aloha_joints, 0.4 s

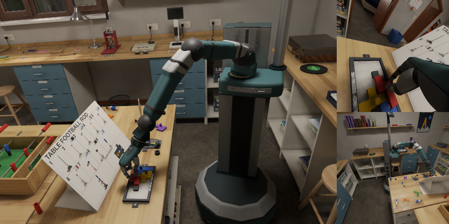R joints 33 66 73 4 5, 659 -372 845, 4 3 -100, 80 -60 1, 1, tips 15 36 124, 16 60 126, 7 44 66. Torso joints 703. Base. Camera 1312 106 1608, -79 -34 -51, -34 93 -9
[0.581, 1.146, 1.272, 0.065, 0.083, 0.01, 0.015, 0.036, 0.124, 0.016, 0.060, 0.126, 0.007, 0.044, 0.066, 0.703, 0.000, 0.000, 0.000]

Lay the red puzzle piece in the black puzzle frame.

[0.580, 1.155, 1.266, 0.062, 0.084, 0.00, 0.016, 0.043, 0.123, 0.017, 0.053, 0.123, 0.007, 0.044, 0.066, 0.703, 0.000, 0.000, 0.000]
